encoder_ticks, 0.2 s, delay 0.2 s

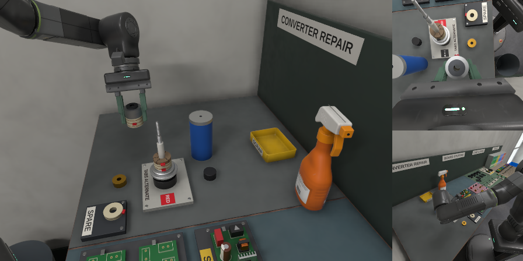R joints -16 37 75 -15 89 -32, 539 17 1080, -26 -34 -90, -79 62 0, 44. Torso joints 498. Base. Camera 212 -501 1434, 61 56 -56, 66 -75 -4
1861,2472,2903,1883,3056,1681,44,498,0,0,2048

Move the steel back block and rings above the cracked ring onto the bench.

1844,2523,2932,1888,2981,1715,35,498,0,0,2048
